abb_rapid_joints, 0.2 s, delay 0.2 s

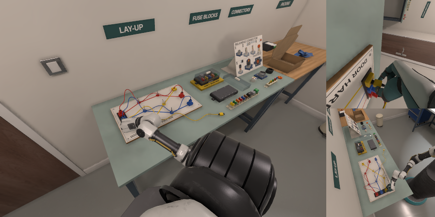R joints -5 24 108 39 -41 -90, 508 -318 57, 77 -35 -53, 37 93 -8, 6, tips 14 32 123, 16 61 125, 6 45 62, -10 43 55, -22 42 50. Torso joints 435. Base. Head -52 45. Camera 40 -67 680, 43 -55 -71, -79 -62 0
MoveAbsJ [-4.6,23.6,107.9,39.2,-41.1,-90.0], vmax, fine, tool0;
g_MoveTo 5.8;
Set_thumb [13.7,32.2,123.4];
Set_index [15.5,60.6,124.9];
Set_middle [6.2,45.4,62.4];
Set_ring [-10.5,43.3,55.3];
Set_little [-22.0,41.8,50.5];
Set_torso [435.3];
Set_base [0.0,0.0,0.0];
Set_head [-52.0,45.5];

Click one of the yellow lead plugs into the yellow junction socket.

MoveAbsJ [-5.5,27.6,107.5,48.9,-38.3,-92.3], vmax, fine, tool0;
g_MoveTo 0.0;
Set_thumb [19.9,58.8,112.5];
Set_index [21.1,32.7,111.9];
Set_middle [6.1,45.5,62.5];
Set_ring [-10.7,43.6,54.9];
Set_little [-21.5,41.8,50.5];
Set_base [0.2,-0.1,0.0];
Set_head [-51.9,45.4];
